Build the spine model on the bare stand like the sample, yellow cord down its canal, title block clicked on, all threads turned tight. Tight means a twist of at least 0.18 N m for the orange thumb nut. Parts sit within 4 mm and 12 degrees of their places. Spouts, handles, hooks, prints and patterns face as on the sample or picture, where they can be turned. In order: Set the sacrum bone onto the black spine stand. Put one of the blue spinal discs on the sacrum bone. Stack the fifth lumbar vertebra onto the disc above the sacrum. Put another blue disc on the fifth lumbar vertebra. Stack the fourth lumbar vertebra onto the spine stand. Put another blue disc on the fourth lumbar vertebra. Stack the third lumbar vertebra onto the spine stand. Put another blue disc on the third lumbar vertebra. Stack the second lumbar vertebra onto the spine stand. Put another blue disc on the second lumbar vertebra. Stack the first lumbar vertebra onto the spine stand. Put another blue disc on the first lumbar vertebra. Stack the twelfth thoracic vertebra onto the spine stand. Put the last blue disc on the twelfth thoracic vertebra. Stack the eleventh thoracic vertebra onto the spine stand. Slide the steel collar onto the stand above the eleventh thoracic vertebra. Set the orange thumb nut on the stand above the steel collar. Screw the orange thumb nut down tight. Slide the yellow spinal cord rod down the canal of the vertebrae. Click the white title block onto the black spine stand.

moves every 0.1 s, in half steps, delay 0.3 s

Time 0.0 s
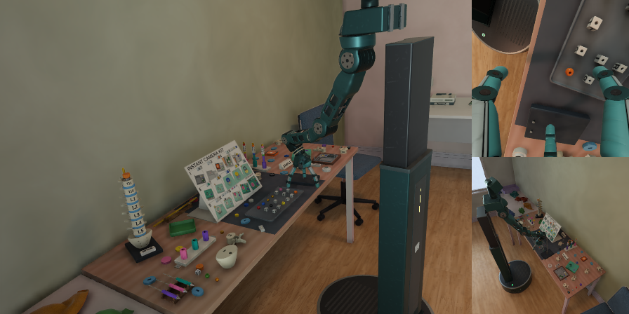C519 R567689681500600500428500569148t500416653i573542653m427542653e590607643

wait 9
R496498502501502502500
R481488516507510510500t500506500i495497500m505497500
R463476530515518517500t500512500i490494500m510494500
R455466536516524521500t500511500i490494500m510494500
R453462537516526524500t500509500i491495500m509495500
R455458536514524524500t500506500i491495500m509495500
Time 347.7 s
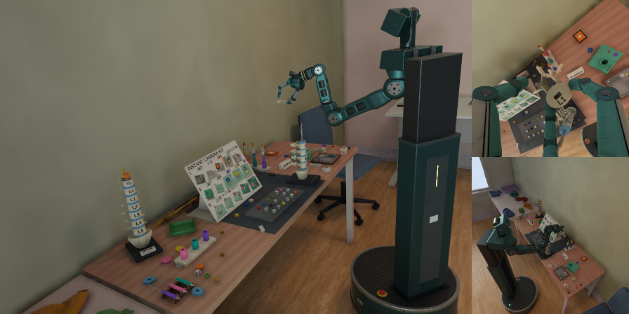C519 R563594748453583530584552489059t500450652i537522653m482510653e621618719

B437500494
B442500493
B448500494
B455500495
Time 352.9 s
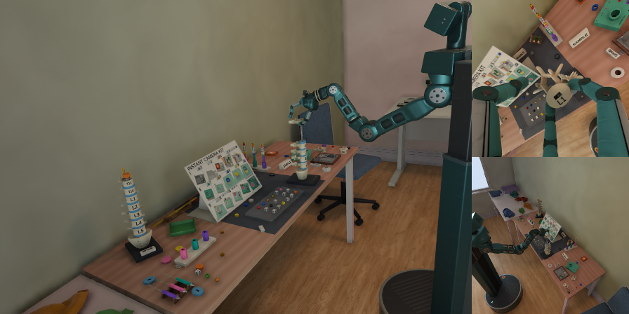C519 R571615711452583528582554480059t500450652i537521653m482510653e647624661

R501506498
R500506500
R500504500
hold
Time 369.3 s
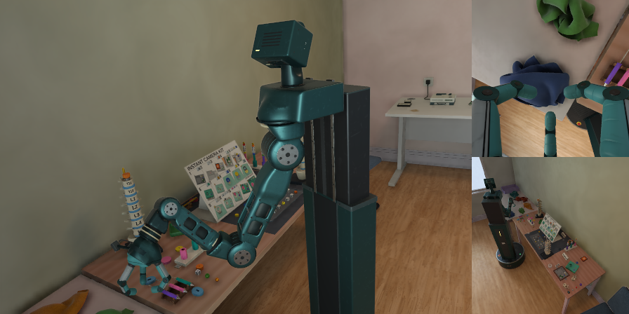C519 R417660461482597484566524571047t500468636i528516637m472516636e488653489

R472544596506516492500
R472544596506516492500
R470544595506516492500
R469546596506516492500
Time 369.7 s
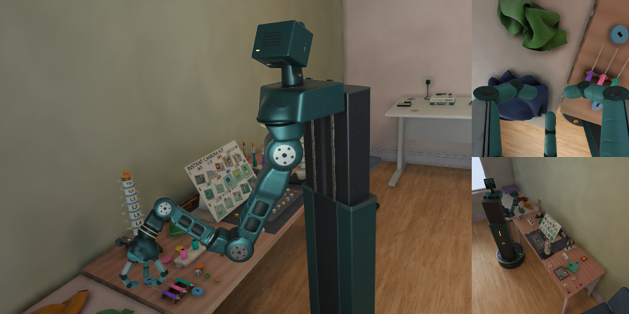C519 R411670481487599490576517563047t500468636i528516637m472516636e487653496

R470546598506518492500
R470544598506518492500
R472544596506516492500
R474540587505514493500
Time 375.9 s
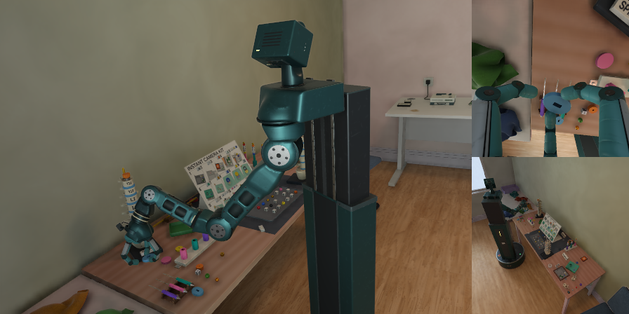C519 R401676518500600497584502555042t500468639i523514637m475514636e474643511

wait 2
R500498500
R500490500e501490499
R500478500e501478499
R500468500e501468499
R501458499e500462500
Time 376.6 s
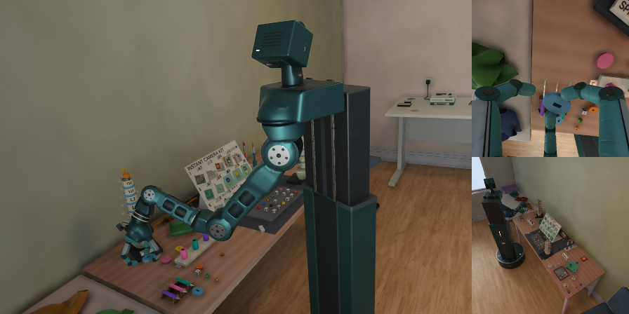C519 R401675518500600497584502555044t500465641i523513636m475514637e474643511

R501448499e497456500
R499446499e497454500
R500452500e497456500
R500460500e500460500
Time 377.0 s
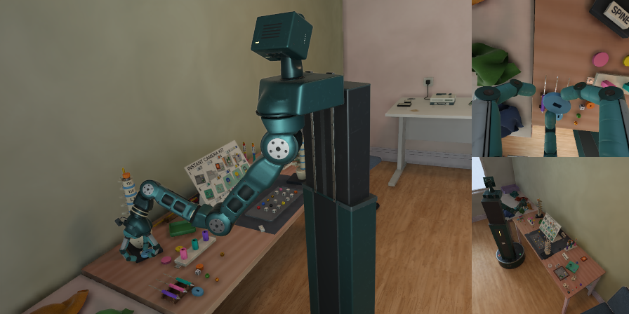C519 R401669518500600497584502555044t500465641i523513636m475514637e474637511

R500460500e500460500
R500462500e501460499
R500458500e500458500
R500460500e500458500
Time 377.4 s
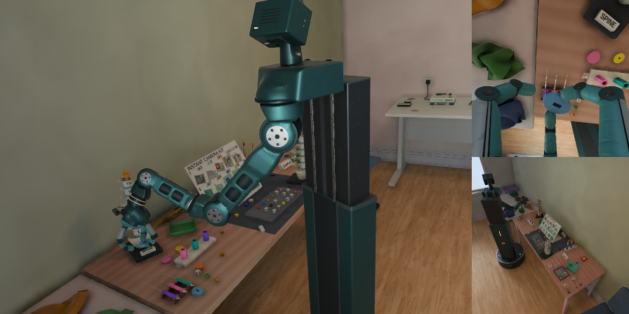C519 R401659518500600497584502555044t500465641i523513636m475514637e474628511

R500458500e500458500
R500458500e501458499
R500456500e500456500
R500456500e500456500
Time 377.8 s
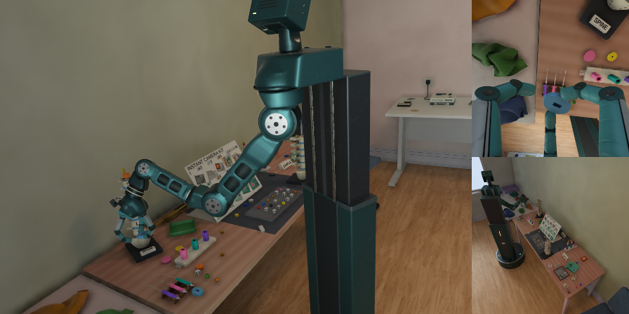C519 R401650518500600497584502555044t500465641i523513636m475514637e474619511

R500458500e500456500
R500456500e500456500
R500458500e501456499
R500456500e500456500
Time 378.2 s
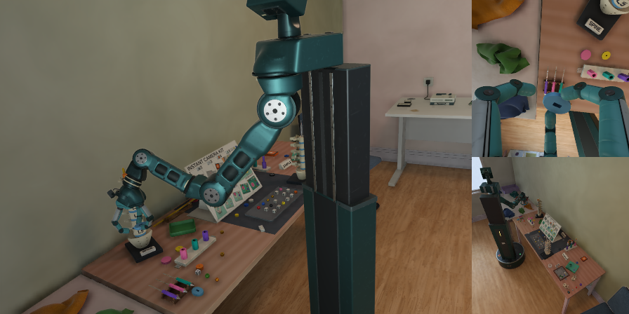C519 R401641518500600497584502555044t500465641i523513636m475514637e474610511

R500458500e500458500
R500458500e500458500
R500462500e501458499
R500468500e504460499
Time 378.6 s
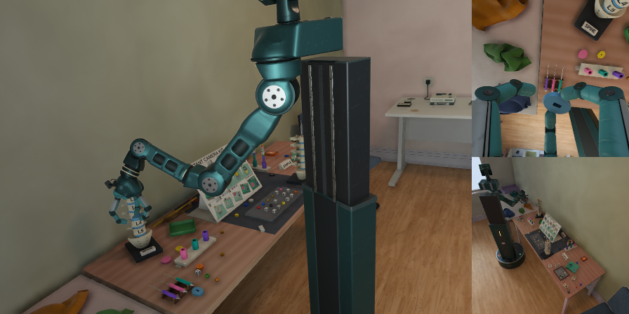C519 R401633518500600497584502555044t500465641i523513636m475514637e474601511

R501480499e504472499
R501492499
hold
hold
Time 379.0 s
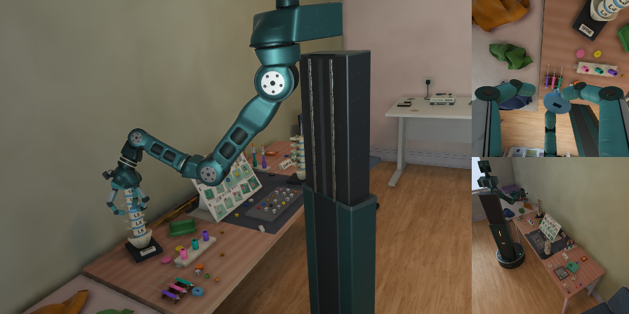C519 R401625518500600497584502555044t500465641i523513636m475514637e474592511

hold
hold
B501500501
B501500508
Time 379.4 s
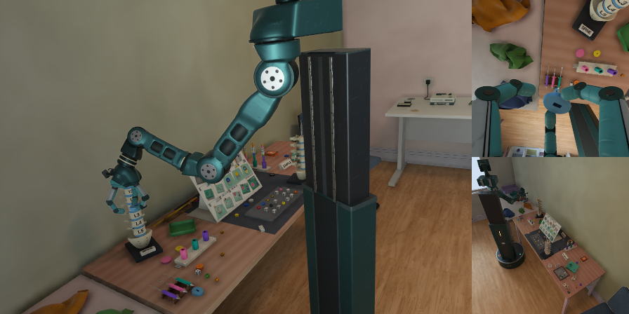C519 R401624518500600497584502555044t500465641i523513636m475514637e475591511

B500500521
B500500538
R500498497 B500500552
B500500563
R501498494 B500500570
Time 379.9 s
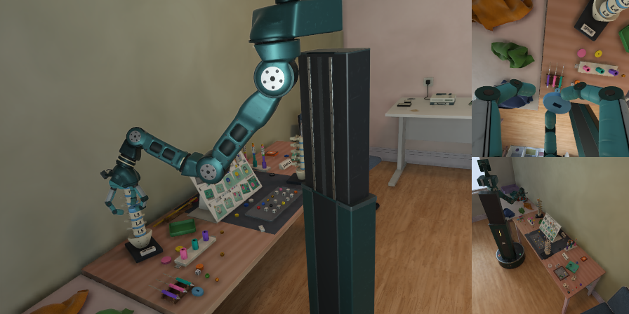C519 R400624515500600497583502556044t500465641i523513636m475514637e474591509

B500500575
B500500575
B500500573
B500500566
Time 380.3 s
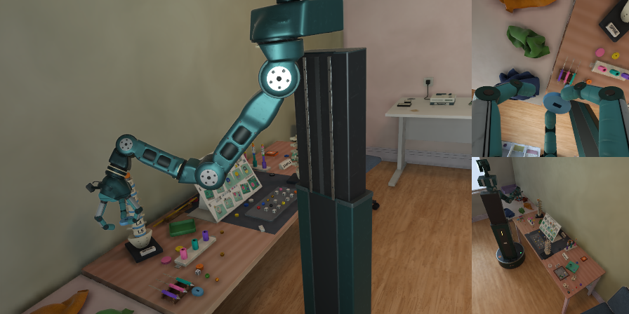C519 R401623490500600497572502570044t500465641i523513636m475514637e474591497

B500500556
B500500543
R499500503 B500500528
B500500513
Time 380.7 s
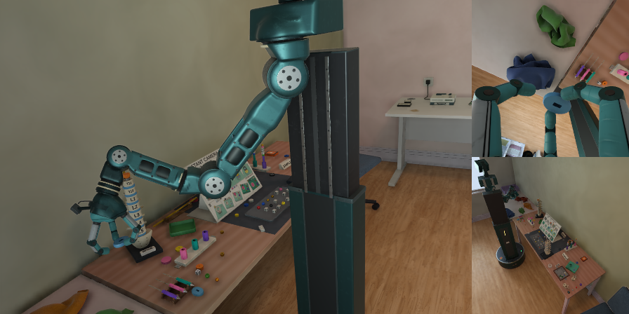C519 R407623460501600497556502583044t500465641i523513636m475514637e477591483

R497500505 B498500503
B495500499
B490500499
B485500499
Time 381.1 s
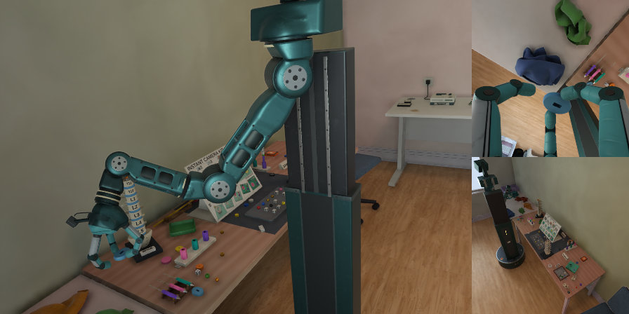C519 R412624447501600497548502588044t500465641i523513636m475514637e480591477

B481500499
B477500500
B472500500
B468500500
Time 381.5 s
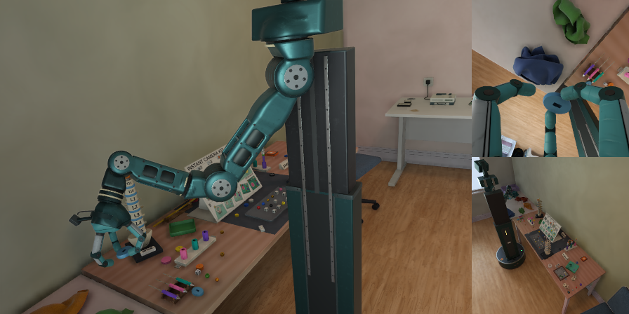C519 R413624451501600497548502588044t500465641i523513636m475514637e481591480

B464500500
B460500500
B457500500
B453500500
